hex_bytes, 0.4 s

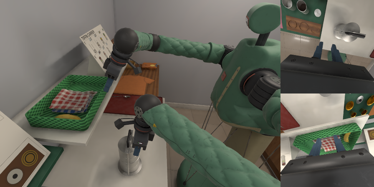R -130 325 558, -40 91 5, -10 1 -100, 41. L -3 500 377, -16 99 2, 11 0 99, 28. Base. Camera 827, 1 54 84, 100 -2 0

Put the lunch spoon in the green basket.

A7C4697E47FA81F7DF9FF8008087FC800800800BE1800800800
